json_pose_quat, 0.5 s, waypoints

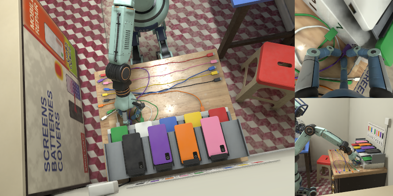R 646 -160 18, 60 -3 -80, 24 -95 22, 15, tips 0 -16 132, 13 8 132, -14 8 132. Base. Camera 867 -41 1054, -28 -2 -96, 17 98 -7
{"arm": {"position": [0.646, -0.160, 0.018], "rotation": [0.067, 0.936, 0.150, 0.312], "gripper": 0.015, "thumb": [0.000, -0.016, 0.132], "index": [0.013, 0.008, 0.132], "middle": [-0.014, 0.008, 0.132]}, "base": [0.000, 0.000, 0.000]}

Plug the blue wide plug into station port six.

{"arm": {"position": [0.616, -0.157, 0.054], "rotation": [0.043, 0.926, 0.222, 0.304], "gripper": 0.016, "index": [0.014, 0.008, 0.132]}}
